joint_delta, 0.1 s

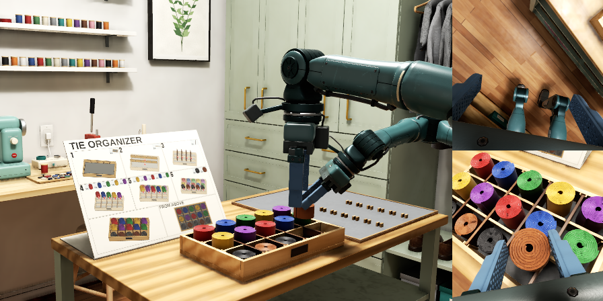R joints 108 57 -107 116 -122 57 62, 553 -214 122, 70 10 -70, 16 -99 1, 50. L joints 125 27 -113 69 -59 97 -142, 533 183 241, 0 0 -100, 0 -100 0, 110. Torso joints 271. Base. Camera 457 1022 443, 23 -96 -16, -97 -24 2

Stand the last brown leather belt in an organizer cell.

R494472487514474495543495 L501499500499500501500500 B500500500
